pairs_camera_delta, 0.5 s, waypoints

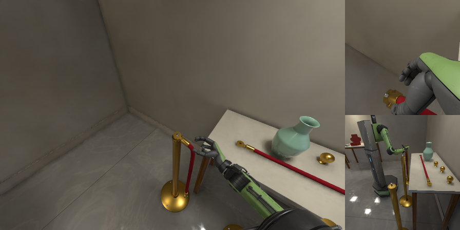R 115 141 629, -95 -23 21, 30 -63 71, 48, tips 15 15 124, 24 79 125, 6 79 125, -10 40 66. Base. Camera 1426, 0 -74 -67

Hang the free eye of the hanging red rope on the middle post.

position x=+42 y=+164 z=+92 rotation rx=+1.3 ry=+7.4 rz=+9.0 grip=-1 thumb thumb_x=+0 thumb_y=+0 thumb_z=+0 index index_x=+0 index_y=+0 index_z=+0 middle middle_x=+0 middle_y=+0 middle_z=+0 ring ring_x=+0 ring_y=+0 ring_z=+0 | base forward=+0 left=+0 turn_left=+0.0
